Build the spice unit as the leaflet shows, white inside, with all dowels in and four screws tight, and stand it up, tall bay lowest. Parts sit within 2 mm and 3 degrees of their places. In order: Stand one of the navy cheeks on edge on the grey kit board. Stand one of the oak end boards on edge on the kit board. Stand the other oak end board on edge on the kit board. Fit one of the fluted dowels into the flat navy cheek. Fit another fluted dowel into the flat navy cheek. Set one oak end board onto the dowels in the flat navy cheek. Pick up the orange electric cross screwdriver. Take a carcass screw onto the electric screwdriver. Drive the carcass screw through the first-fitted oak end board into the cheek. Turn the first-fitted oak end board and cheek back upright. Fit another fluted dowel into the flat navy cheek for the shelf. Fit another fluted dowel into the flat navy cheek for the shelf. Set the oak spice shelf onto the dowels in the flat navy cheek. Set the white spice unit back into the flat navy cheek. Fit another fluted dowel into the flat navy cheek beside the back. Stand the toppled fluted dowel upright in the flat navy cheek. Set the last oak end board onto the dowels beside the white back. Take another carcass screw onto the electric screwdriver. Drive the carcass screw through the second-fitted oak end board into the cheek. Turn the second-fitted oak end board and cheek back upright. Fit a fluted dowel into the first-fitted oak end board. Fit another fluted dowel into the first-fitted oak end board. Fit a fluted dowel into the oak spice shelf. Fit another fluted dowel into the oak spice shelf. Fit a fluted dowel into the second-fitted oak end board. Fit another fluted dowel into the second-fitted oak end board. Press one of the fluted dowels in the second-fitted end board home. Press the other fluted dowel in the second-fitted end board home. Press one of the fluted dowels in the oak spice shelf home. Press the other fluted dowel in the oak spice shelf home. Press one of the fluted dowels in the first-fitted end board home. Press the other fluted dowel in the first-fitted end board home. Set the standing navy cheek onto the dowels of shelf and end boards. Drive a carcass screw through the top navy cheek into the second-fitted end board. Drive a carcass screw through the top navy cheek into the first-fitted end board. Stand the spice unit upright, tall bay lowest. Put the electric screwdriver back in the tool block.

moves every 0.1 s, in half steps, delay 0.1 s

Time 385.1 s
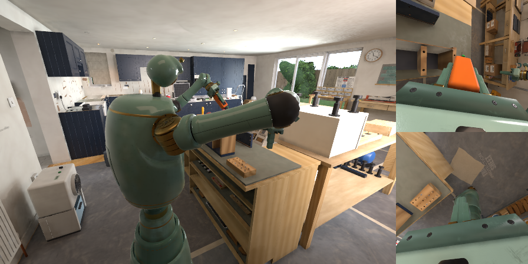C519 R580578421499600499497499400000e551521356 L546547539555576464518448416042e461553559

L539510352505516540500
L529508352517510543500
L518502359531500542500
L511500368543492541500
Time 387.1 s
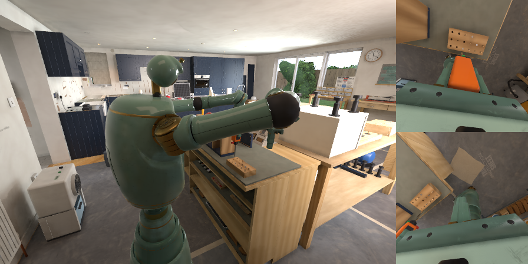C519 R580578421499600499497499400000e551521356 L557585483499600500540500408042e500544524

L502510500
L504520500500498500500
L506528500500496500500
L508530501
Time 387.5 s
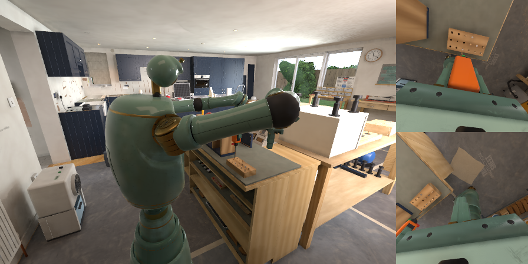C519 R580578421499600499497499400000e551521356 L558587483499600500541500409042e500545524

L504524500
L500516500
L498508500
hold
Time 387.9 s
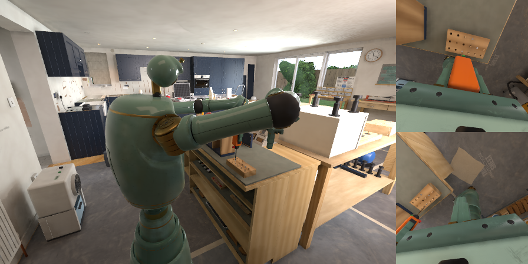C519 R580578421499600499497499400000e551521356 L559592483499600500542500409042e500548523

hold
hold
L500504500
L500510500
L500512498
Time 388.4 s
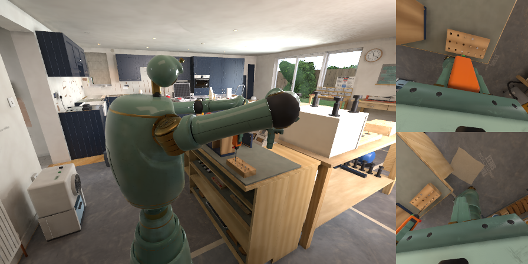C519 R580578421499600499497499400000e551521356 L559593483499600500542500409042e500549523

L498510498
L498506500
hold
hold
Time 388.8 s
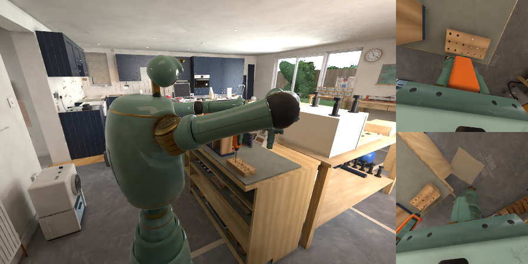C519 R580578421499600499497499400000e551521356 L559594483499600500542500409042e500550523

hold
L498504500
L498508500
L498510500
L498512500
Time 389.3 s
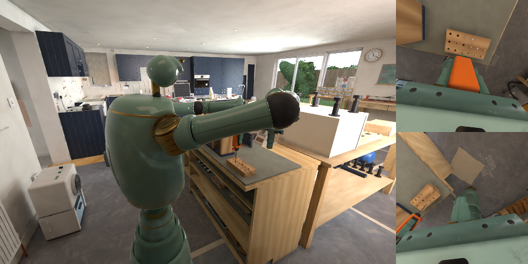C519 R580578421499600499497499400000e551521356 L559595483500600500542500409042e500550523

hold
L500512500
hold
hold
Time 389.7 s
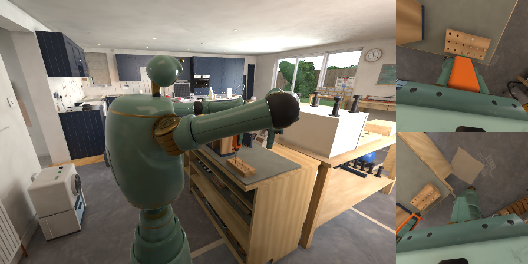C519 R580578421499600499497499400000e551521356 L559595483500600500542500409042e500551523

hold
L498510500
hold
hold
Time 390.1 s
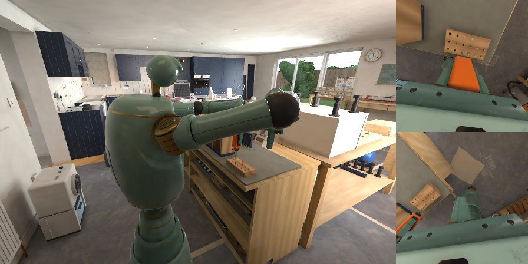C519 R580578421499600499497499400000e551521356 L559595483500600500542500409042e500551523

hold
hold
L500502502
L500490502
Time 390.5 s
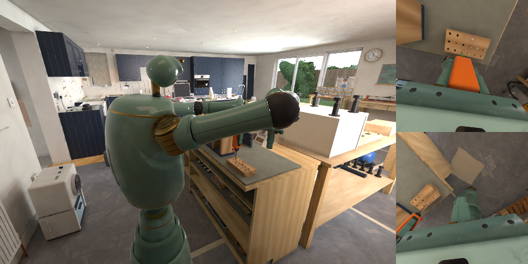C519 R580578421499600499497499400000e551521356 L559595483499600500542500409042e500551523

L500474500
L498460498
L496448498
L498440500
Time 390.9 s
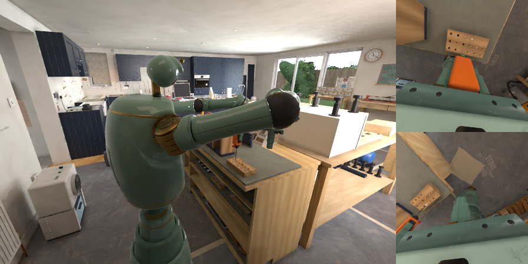C519 R580578421499600499497499400000e551521356 L559589483499600500542500409042e501547523

L500446502
L500458500
L498478500
L498494500
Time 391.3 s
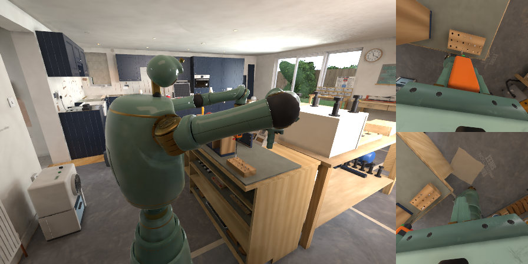C519 R580578421499600499497499400000e551521356 L559578483499600500542500409042e501538522

hold
hold
R502500496492492501540 L498476500
R508498495480482505540 L498448500
R517496491465472508540 L500412504
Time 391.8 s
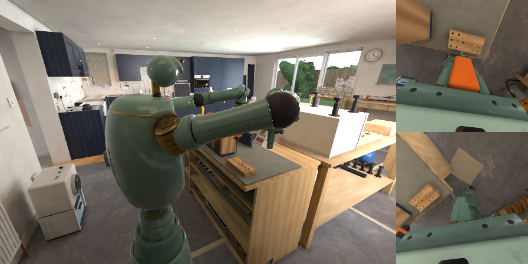C519 R581578421498600497500497400009e552521357 L559576483499600500542500409042e501536522

R525494488453462511500 L499386512
R529490486443452512500 L497382540499500492500e480432501
R531486486439450514500 L495398572499498486500e470456528
R533484488439450514500 L488422607499498480500
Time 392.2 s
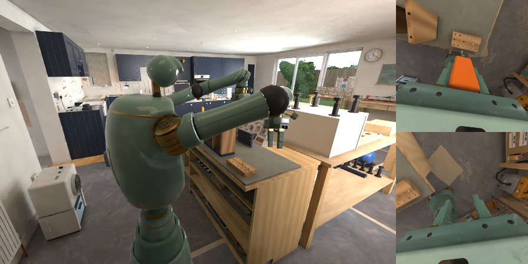C519 R586577418496593464528467410049e553518376 L559553487502600500542499409042e498522520

R537484489439448514500 L483440631500500474500
R537484491439448512500e484510587 L474454641502500470500
R539482491439448512500e482510577 L464456644504498468500
R539480491439450514500e486516559 L452458643506498468500
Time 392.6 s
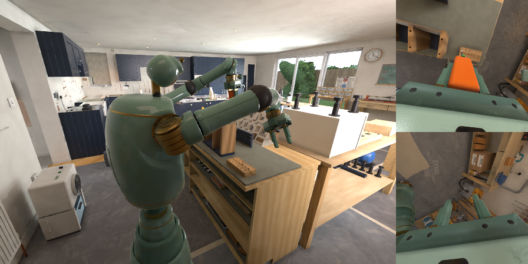C519 R594573416508568427561439450049e551519397 L556538514520598500541491409042e486520536

R538480495439450514500e489516539 L444462636508500469500
R542480495439448514500e497516520 L434466632510500467500
R542482499439448514500e502514502 L423470627512498467500
R542484501439448514500e509514489 L413476624516498467500
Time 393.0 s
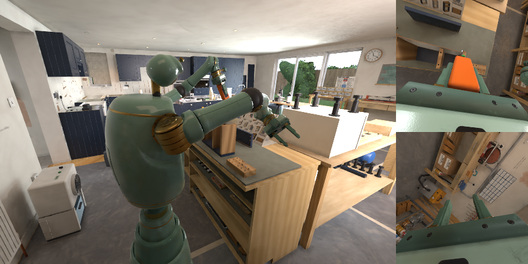C519 R603568415534533412578437506049e549522406 L544530544544590505539486409042e467528554

R542482503439448514500 L403478621519498465500
R540486505441450514500 L396486611520496467500
R540488507443450512500e536546420 L391490598524494468500e429526517
R538490507447454512500e537564404 L390498584524494472500e350538501
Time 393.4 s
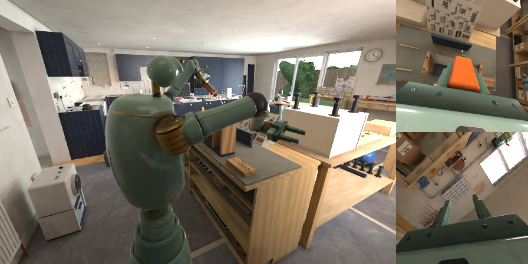C519 R611564415561504421572457554049e552526400 L527525568563576515537487408042e442540564

R532492504455460511500e524554412 L399508569522494473500
R522492504461466507500e511522433 L410502554522494477500
R516494505470474504500 L433500533517496485500
R514500503482484503500 L463502517511496493500
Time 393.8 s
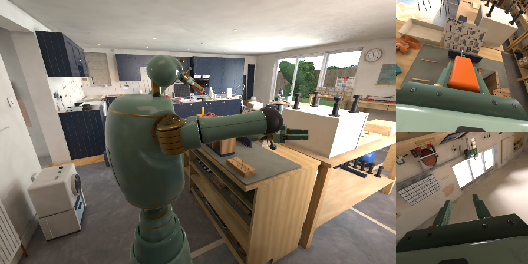C519 R619561417585485450549493587049e557536382 L502524587577555532540498408042e406541561

L487506507502498496500
L500506502
hold
hold
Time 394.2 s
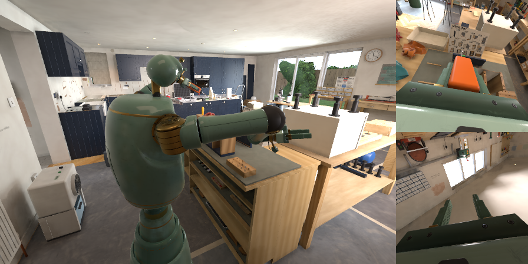C519 R621560418589482458543501590049e557534380 L498524590579551536541500409042e395537556

B499500503
B498499511
B496498521
B494498532
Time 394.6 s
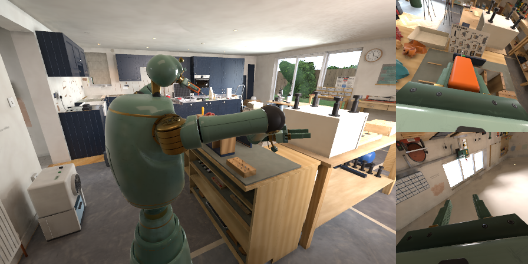C519 R621560420590482459542501591049e558534381 L495524590578551537542500409042e393537555

B493498542
B491496551
B490495559
B489495565
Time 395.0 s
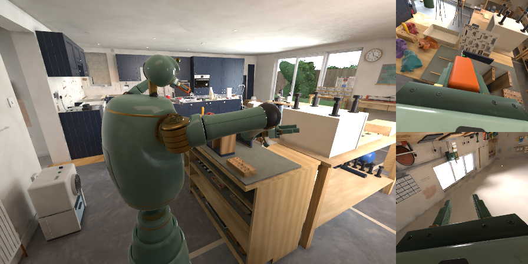C519 R618560440594482470530501595049e560534394 L472524594573551546553500415042e375537546

B487495570
B486495576
B486494578
B486494579
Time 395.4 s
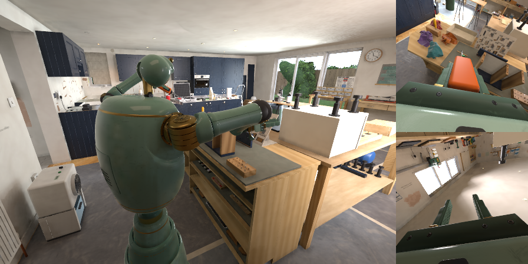C519 R607560472598482491510500600049e560534415 L432524591562551560570500428042e348537524

B487494579
B487494577
B487495572
B488495568
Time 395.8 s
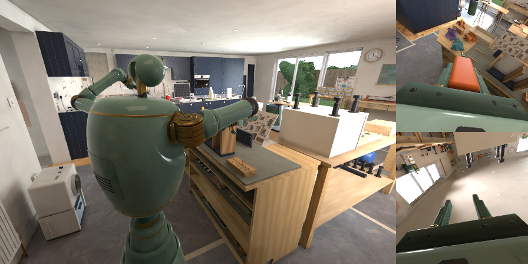C519 R588560504597482514486500599049e555534438 L389524579546551573585500447042e323537494

B489496561
B490496555
B492497545
B494498535
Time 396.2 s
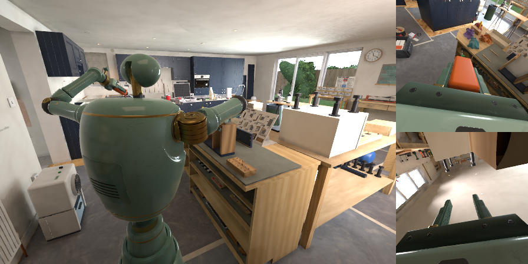C519 R566560527593482532467500594049e548534455 L357524562531551580593500464042e309537466

B495498525
B497499515
hold
hold
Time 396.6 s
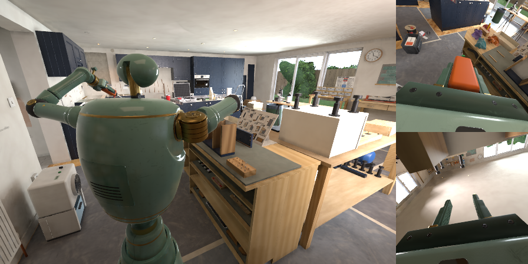C519 R556560534590482540460500592049e543534462 L345524553524551583596500472042e304537454

hold
hold
hold
R500510498
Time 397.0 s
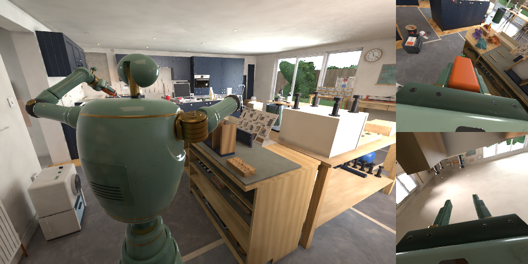C519 R556560535590482540460500591049e543534462 L345524553524551583596500472042e304537454

R502522498
R502538496
R502544494
R502540494
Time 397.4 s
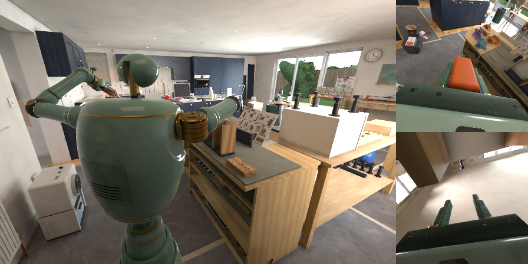C519 R556563535590482540460501591049e543537462 L345524553524551583596500472042e304537454

R502528496 L500500498
R500518496
hold
hold
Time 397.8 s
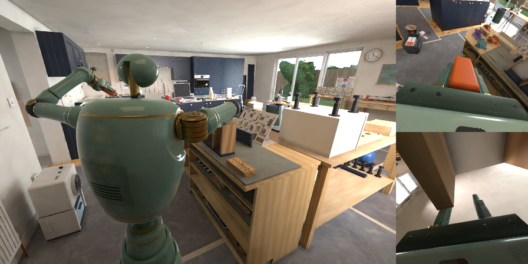C519 R557570534590482540460500591049e543541463 L345524553524551583596500472042e304537454

hold
R504510496500502502500
R507522492
R507542490
R507560490502502500500e494534506
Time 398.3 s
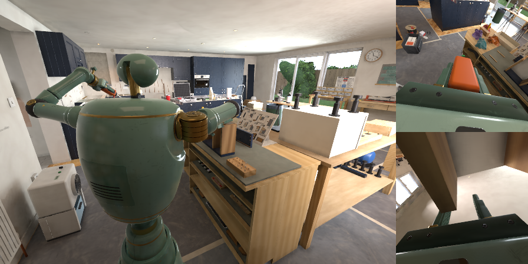C519 R557572533591483539460500592049e543542463 L345524553524551583596500472042e304537454

R505576492
R502586496e488564505
R500594498e484572503
R500596498e480576499
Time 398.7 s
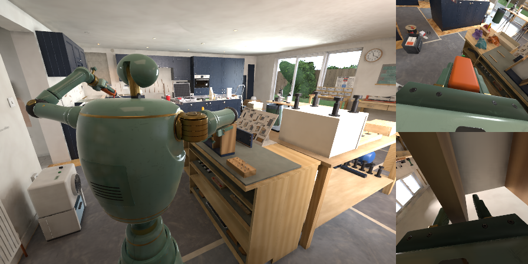C519 R558587532591483538461500592049e541553464 L345524553524551583596500472042e304537454

R500594498e474572500
R498594498e468570498
R498582500e468560498
R500566500e472548496
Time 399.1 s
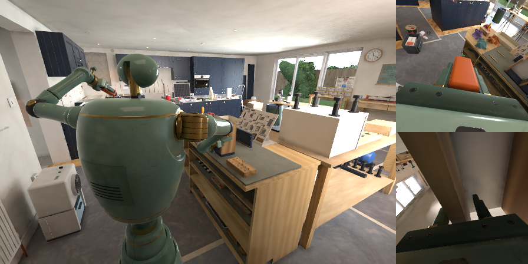C519 R558608531591482538462500592049e535569464 L345524553524551583596500472042e304537454

R500544500e482534495
R498526500e490520493
R498514498
R500506498
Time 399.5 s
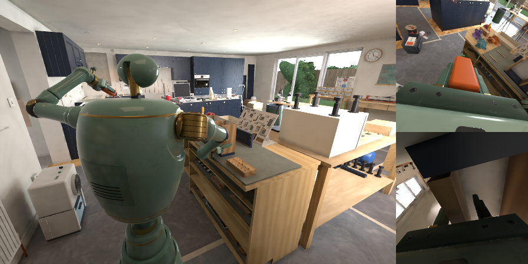C519 R558617532591482538462500592049e530577463 L345524553524551583596500472042e304537454

hold
hold
R500502500500500502460
R500502498500500502460
R500504498500500500460
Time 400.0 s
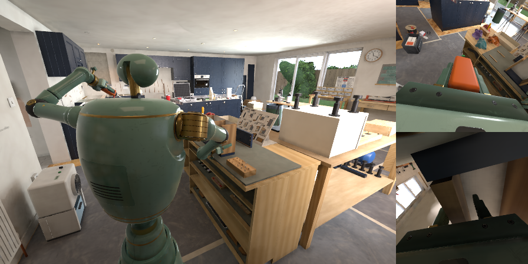C519 R558618532591483538461500592041e530577463 L345524553524551583596500472042e304537454

R500504500
hold
hold
R500502500500500504500
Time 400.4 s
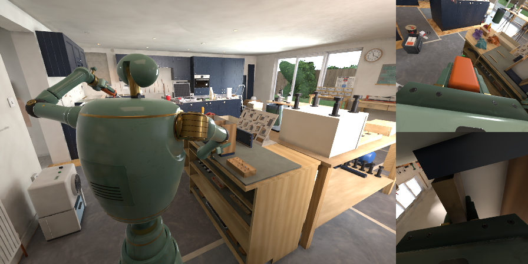C519 R558618531591483538462500592018e531577463 L345524553524551583596500472042e304537454

R498500500497500508500
R496498500495500514500
R494496498492500522500
R492494497490498527500
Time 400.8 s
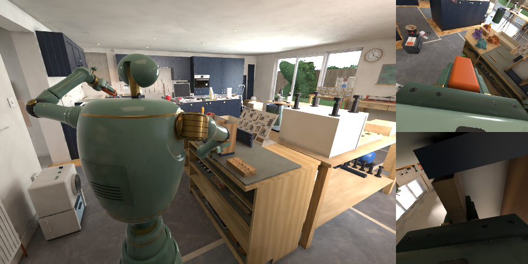C519 R558617531592489537463500593018e532576463 L345524553524551583596500472042e304537454

R492494495488494531500
R490494495488492533500
R490494497488492531500
R490496499488494531500
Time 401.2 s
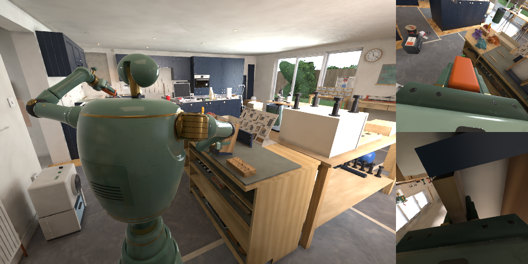C519 R558616531593510536464501593018e538569462 L345524553524551583596500472042e304537454

R488496499490494531500
R488498497490492531500
R488500497490490531500
R486502497490492531500
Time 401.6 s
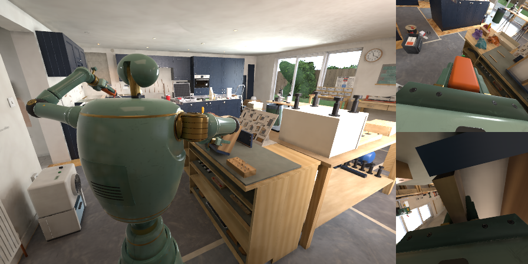C519 R557615530588533533464501593018e543562460 L345524553524551583596500472042e304537454

R486504499490494529500e523468488
R486506499490492531500
R486508497490490531500
R484510497490490531500
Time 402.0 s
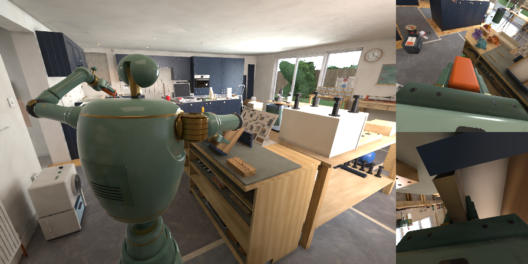C519 R556616530580552530465501594018e547557459 L345524553524551583596500472042e305537454

R486512497490492531500
R486514497490494531500
R490514497490494529500
R492516499492490528500
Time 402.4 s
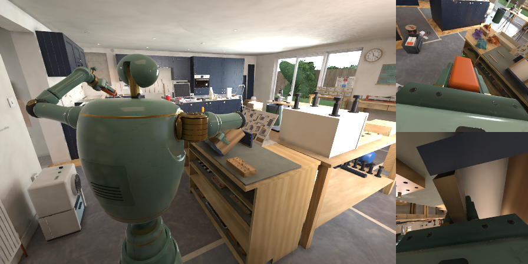C519 R555618530568569525465501594018e550555456 L345524553524551583596500472042e304537454

R492520501492490529500
R494522502492490529500
R498524502490492529500
R502524504490492527500
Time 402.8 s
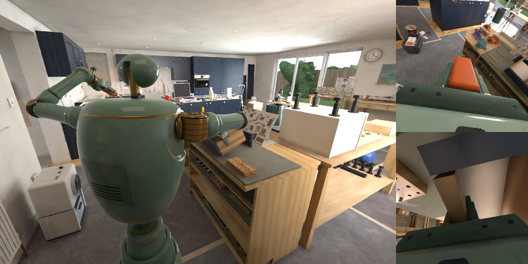C519 R556621530552583519464501593018e552555455 L345524553524551583596500472042e305537454

R504524506492492526500
R506522506494492522500
R504522506495492518500
R504520506495492516500
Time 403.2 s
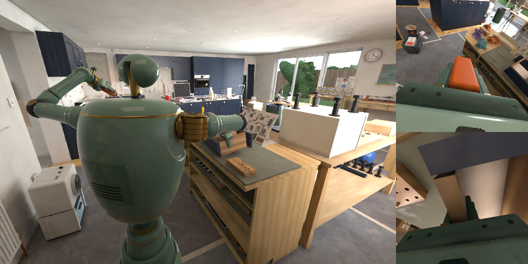C519 R559626531529595511465500594018e551557455 L345524553524551583596500472042e304537454

R504518506497492514500
R501514508497492510500
R500512506500492506500
R498508504500492502500
